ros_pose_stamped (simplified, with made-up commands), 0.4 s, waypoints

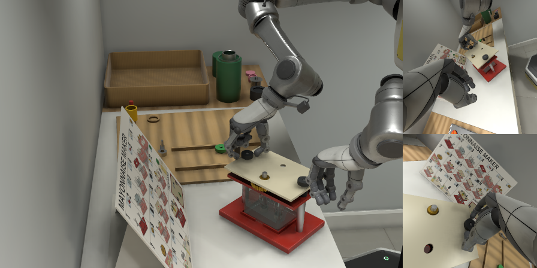R 663 15 156, 2 -2 -100, 98 -18 2, 22, tips 15 24 122, 17 78 124, 7 47 80, -11 43 71. L 654 360 248, 0 0 -100, -22 98 0, 14, tips 16 -35 134, 25 -66 135, 6 -66 135, -11 -66 131. Base. Camera 1282 1121 925, -36 -80 -49, -91 41 0
right_pose: {position: {x: 0.6627, y: 0.0153, z: 0.1557}, orientation: {x: 0.767, y: 0.642, z: 0.000, w: 0.012}}
right_gripper: {position: 0.0221}
right_thumb: {thumb_x: 0.0153, thumb_y: 0.0242, thumb_z: 0.1222}
right_index: {index_x: 0.0171, index_y: 0.0778, index_z: 0.1239}
right_middle: {middle_x: 0.0071, middle_y: 0.0472, middle_z: 0.0797}
right_ring: {ring_x: -0.0106, ring_y: 0.0431, ring_z: 0.0710}
left_pose: {position: {x: 0.6543, y: 0.3597, z: 0.2480}, orientation: {x: -0.111, y: 0.994, z: -0.001, w: 0.002}}
left_gripper: {position: 0.0141}
left_thumb: {thumb_x: 0.0160, thumb_y: -0.0354, thumb_z: 0.1342}
left_index: {index_x: 0.0245, index_y: -0.0657, index_z: 0.1352}
left_middle: {middle_x: 0.0063, middle_y: -0.0657, middle_z: 0.1353}
left_ring: {ring_x: -0.0112, ring_y: -0.0663, ring_z: 0.1314}
base: {forward: 0.0000, left: 0.0000, turn_left: 0.000}

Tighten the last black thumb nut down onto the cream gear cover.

right_pose: {position: {x: 0.6633, y: 0.0139, z: 0.1551}, orientation: {x: 0.502, y: 0.865, z: 0.005, w: 0.007}}
right_gripper: {position: 0.0223}
right_thumb: {thumb_x: 0.0156, thumb_y: 0.0238, thumb_z: 0.1222}
right_index: {index_x: 0.0171, index_y: 0.0781, index_z: 0.1238}
right_middle: {middle_x: 0.0071, middle_y: 0.0476, middle_z: 0.0792}
right_ring: {ring_x: -0.0106, ring_y: 0.0430, ring_z: 0.0711}
left_pose: {position: {x: 0.6540, y: 0.3593, z: 0.2475}, orientation: {x: -0.111, y: 0.994, z: 0.000, w: 0.002}}
left_gripper: {position: 0.0136}
left_thumb: {thumb_x: 0.0158, thumb_y: -0.0358, thumb_z: 0.1343}
left_index: {index_x: 0.0248, index_y: -0.0653, index_z: 0.1357}
left_middle: {middle_x: 0.0063, middle_y: -0.0646, middle_z: 0.1350}
left_ring: {ring_x: -0.0113, ring_y: -0.0662, ring_z: 0.1314}
base: {forward: 0.0002, left: 0.0001, turn_left: 0.000}
